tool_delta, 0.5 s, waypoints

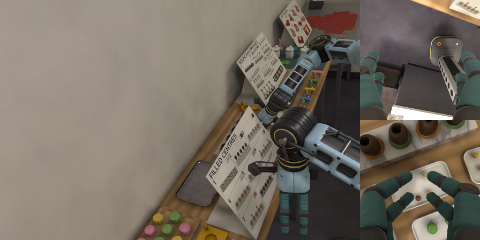R 203 888 1146, -33 86 38, 77 0 64, 20, tips 19 -18 131, 19 18 131, -19 18 131, -19 -18 131. L 145 598 463, 0 100 0, 23 0 97, 112, tips 19 66 131, 19 -66 131, -19 -66 131, -19 66 131. Base. Camera 1823, -11 56 82, 98 19 0

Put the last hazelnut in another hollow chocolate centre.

R460495542494499509499m500500500r500500500 L500500500 B500500500
